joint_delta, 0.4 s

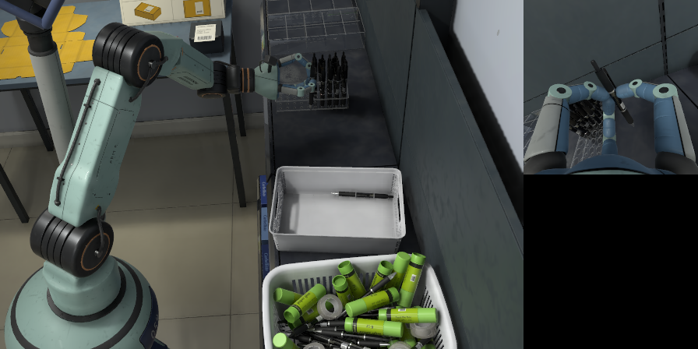R joints -61 32 104 -116 67 -74, 480 455 162, 99 8 -11, -4 -57 -82, 7, tips 0 -11 130, 14 8 133, -8 1 129. Torso joints 293. Base. Camera 434 -744 1012, -7 72 -69, 100 1 -8

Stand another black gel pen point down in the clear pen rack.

R523542532171487681493t500502499i490494494m506501497
